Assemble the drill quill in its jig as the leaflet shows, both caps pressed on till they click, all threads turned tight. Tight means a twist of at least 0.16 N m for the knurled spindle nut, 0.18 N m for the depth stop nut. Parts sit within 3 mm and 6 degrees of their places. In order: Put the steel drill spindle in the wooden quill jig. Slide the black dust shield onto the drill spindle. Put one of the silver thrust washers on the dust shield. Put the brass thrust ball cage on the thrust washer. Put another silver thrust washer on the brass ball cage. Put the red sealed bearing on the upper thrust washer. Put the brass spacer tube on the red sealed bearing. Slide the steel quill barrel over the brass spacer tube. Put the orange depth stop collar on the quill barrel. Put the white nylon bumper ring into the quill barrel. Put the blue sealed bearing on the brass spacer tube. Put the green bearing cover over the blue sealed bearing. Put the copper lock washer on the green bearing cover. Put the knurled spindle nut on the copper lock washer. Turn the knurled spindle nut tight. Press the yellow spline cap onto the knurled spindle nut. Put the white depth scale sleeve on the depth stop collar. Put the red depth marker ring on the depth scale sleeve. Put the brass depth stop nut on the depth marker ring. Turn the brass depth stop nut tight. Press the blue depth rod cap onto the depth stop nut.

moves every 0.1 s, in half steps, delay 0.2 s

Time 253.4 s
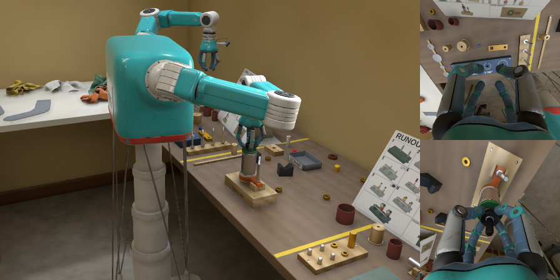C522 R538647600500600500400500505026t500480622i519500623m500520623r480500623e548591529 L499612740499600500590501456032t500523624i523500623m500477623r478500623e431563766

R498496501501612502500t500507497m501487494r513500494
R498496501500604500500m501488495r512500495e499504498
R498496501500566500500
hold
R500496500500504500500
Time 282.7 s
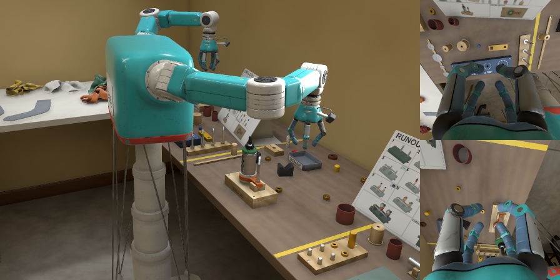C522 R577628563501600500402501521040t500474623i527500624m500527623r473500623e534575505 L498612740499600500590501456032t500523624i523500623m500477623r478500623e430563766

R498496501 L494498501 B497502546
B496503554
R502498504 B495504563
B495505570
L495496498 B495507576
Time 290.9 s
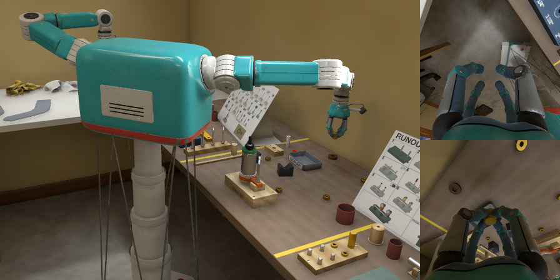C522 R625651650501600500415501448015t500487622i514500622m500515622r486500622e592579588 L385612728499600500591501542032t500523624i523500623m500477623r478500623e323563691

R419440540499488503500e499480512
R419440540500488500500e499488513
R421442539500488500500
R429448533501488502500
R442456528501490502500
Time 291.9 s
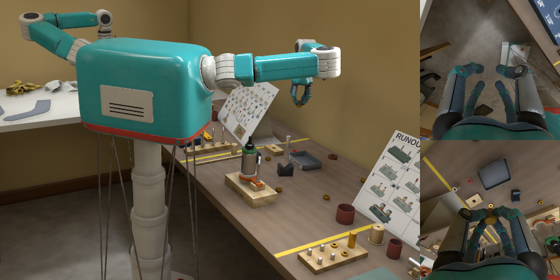C522 R591626667500600500426500433015t500487622i514500622m500515622r486500622e592571595 L385612728499600500591501542032t500523624i523500623m500477623r478500623e323563691

hold
B496500497
B486500490
B473500479
L497494488 B460500469
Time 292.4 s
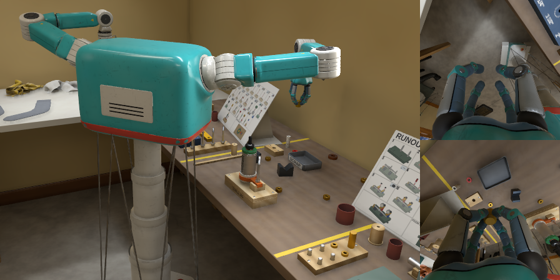C522 R591626666500600500425500434015t500487622i514500622m500515622r486500622e592571594 L386612728499600499591501541032t500523624i523500623m500477623r478500623e323563690

R495494489 B449500460
R498496495 L498496496 B443500453
B441499449
R502498499 B443498447
B449498448
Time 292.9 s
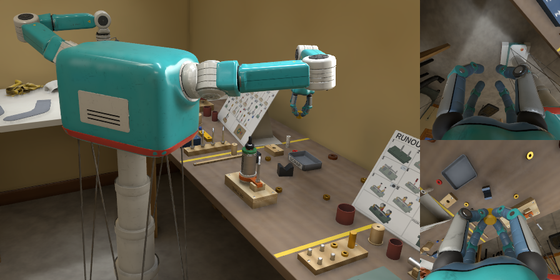C522 R585626626500600500418500442015t500487622i514500622m500515622r486500622e579571559 L387612710499600500595501531032t500523624i523500623m500477623r478500623e322563683

L500498500 B460497451
B473497458
hold
L504500505
R501500506 L500500504
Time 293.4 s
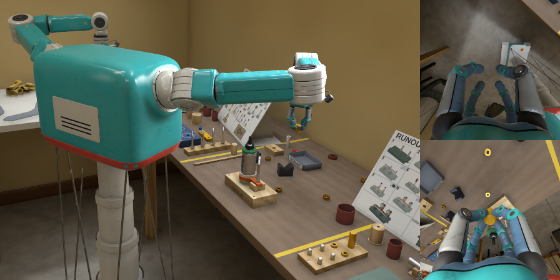C522 R577626591500600500413501452015t500487622i514500622m500515622r486500622e563571523 L390611696500600500598500520032t500523624i523500623m500477623r478500623e321563675

R495496504
hold
L498496495
hold
Ri467501474r533501473
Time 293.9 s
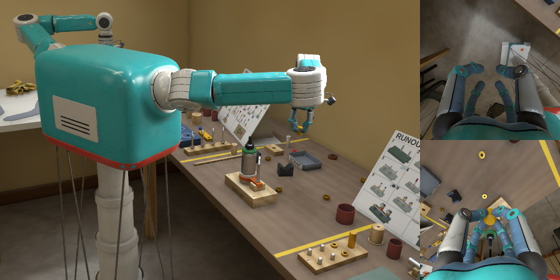C522 R578626588500600500411500454015t500487622i514500622m500515622r486500622e561571518 L393612697499600500598501518032t500523624i523500623m500477623r478500623e324563677

hold
hold
R480498504500496500500 B500500500
R459498511500494500500
R434496518500490500500
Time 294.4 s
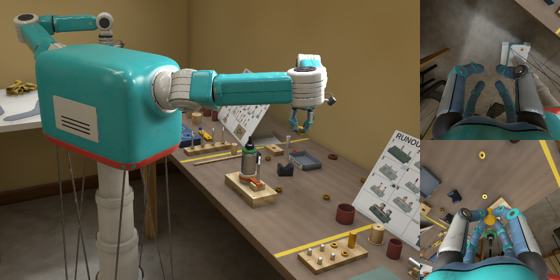C522 R578626588500600500411500454015t500487622i514500622m500515622r486500622e561571518 L393612698499600500598501518032t500523624i523500623m500477623r478500623e324563677

R415496520500486500500
R403496523500484500500
R399498525500484500500
R406498526500484500500
R417496521501486502500
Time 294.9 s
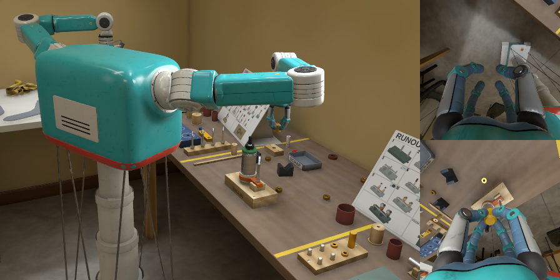C522 R557626594501600500418500443015t500487622i514500622m500515622r486500622e562572522 L393612698499600500598501518032t500523624i523500623m500477623r478500623e324563677

R435496516501488502500
R453498512500492500500
R470498507498496501500
R484498503
R494498501501498502500
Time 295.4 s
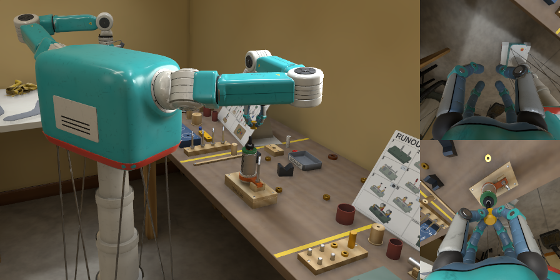C522 R539626599501600500424501435015t500487622i514500622m500515622r486500622e563575531 L393612698499600500598501518032t500523624i523500623m500477623r478500623e324563677

hold
hold
hold
Ri467501474r533501474
hold
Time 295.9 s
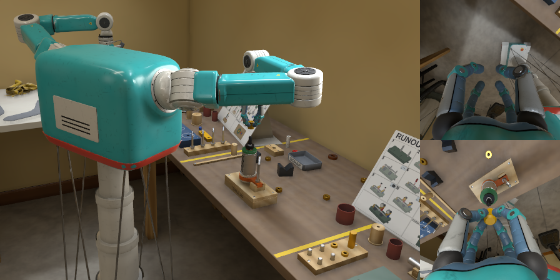C522 R538626600500600500425500434015t500487622i514500622m500515622r486500622e563575532 L393612698499600500598501518032t500523624i523500623m500477623r478500623e324563677

hold
R500512500
R502528504499500498500
R502534504
R501532502
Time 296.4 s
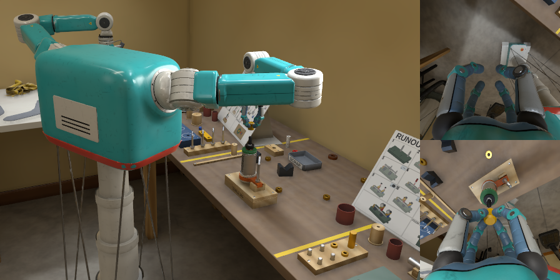C522 R538628600500600500425500434015t500487622i514500622m500515622r486500622e563576532 L393612698499600500598501518032t500523624i523500623m500477623r478500623e324563677

R500528500
R499526498
R500520500i467501474r533501474
R500516500i467501474r533501474
R500514500i467501474r533501474
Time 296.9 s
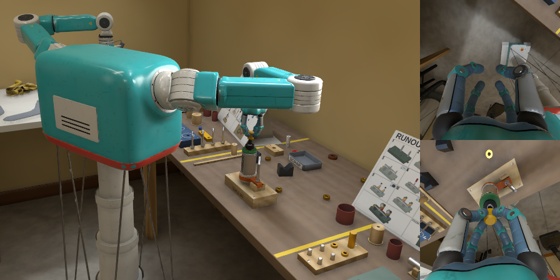C522 R538637600500600500425500434015t500487622i514500622m500515622r486500622e564580533 L393612698499600500598501518032t500523624i523500623m500477623r478500623e324563677

R501512497i467501474r533501474
R501510497i467501474r533501474
R502514499i467501474r533501474
R502514499i467501474r533501474
Ri467501475r533501474
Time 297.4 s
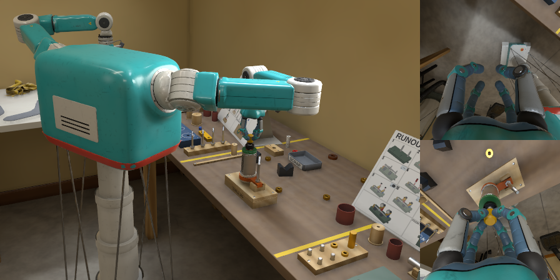C522 R538639601501600500425500434014t500487622i514500622m500515622r486500622e564582533 L393612698500600500598500518032t500523624i523500623m500477623r478500623e324563677

Ri467502474r533501474
Ri467502475r533502475
Rt500518488i473500481m500473482r526500482
R502508499t500507496i490500495m500490495r510500495
R502504499t500499500i501500500m500501500r499500500
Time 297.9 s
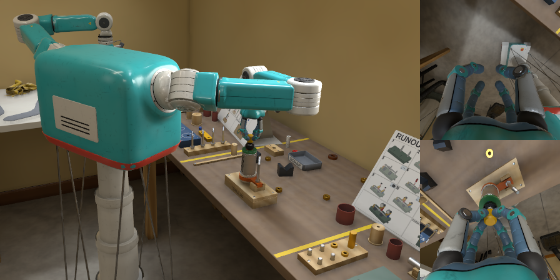C522 R538639601501600500425501434014t500487622i514500622m500515622r486500622e564582533 L393612698500600500598500518032t500523624i523500623m500477623r478500623e324563677

R502500499t500498500i502500500m500502500r498500500
R502494499t500497500i503500500m500502500r498500500
R502478499500498500500t500496500i503500500m500503500r497500500
R504460500500496500500t500494500i506500500m500505500r495500500e499474498 Le500500500
R523442503500488500500t500495501m500505500r495500500
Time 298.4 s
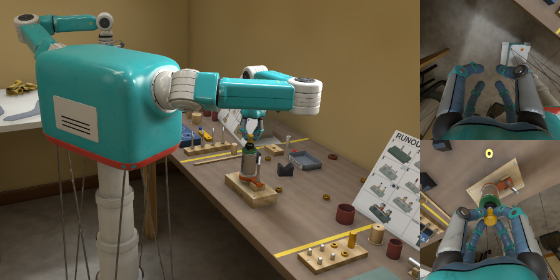C522 R539639601500600500425500434022t500484622i517500623m500519623r482500623e564582533 L394612698499600500598501518032t500523624i523500623m500477623r478500623e324563677

R543432509500480500500m500503500r497500500
R564434516500476500500m500501500
R575442517500474500500t500499500m500499500
R573450516500476500500t500499500
R563460514502482499500
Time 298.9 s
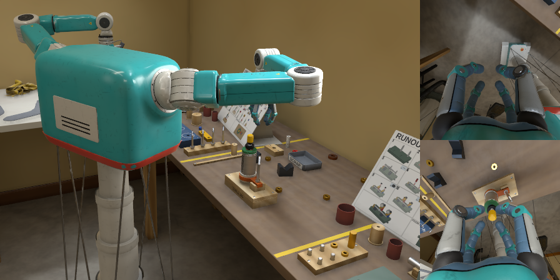C522 R550623603500600500436500423032t500478623i522500623m500523623r478500623e563575533 L394612698499600500598501518032t500523624i523500623m500477623r478500623e324563677

R546470510502486499500
R532478508499490498500
R515488504499494498500
R504494500
hold
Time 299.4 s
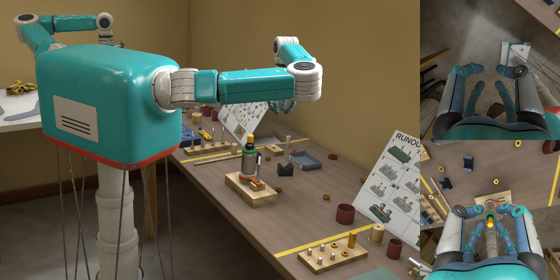C522 R563615606500600500447500415031t500478623i522500623m500522623r478500623e563572535 L394612698499600500598501518032t500523624i523500623m500477623r478500623e324563677

hold
R499498498 B501500501
B508500508
B520500521
L502500504 B533501538
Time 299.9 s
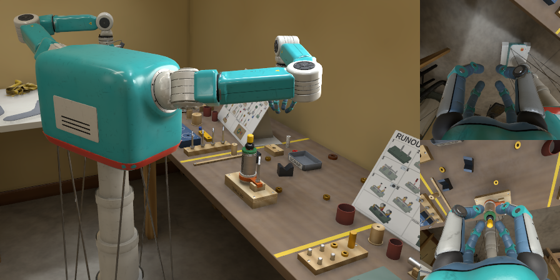C522 R563615607501600500448500415031t500478623i522500623m500522623r478500623e563572535 L394612698499600500598501518032t500523624i523500623m500477623r478500623e324563678

R502502510 B545502553
R499500507 B554503564
L498498501 B559505569
R499498503 B560507565
B558508556
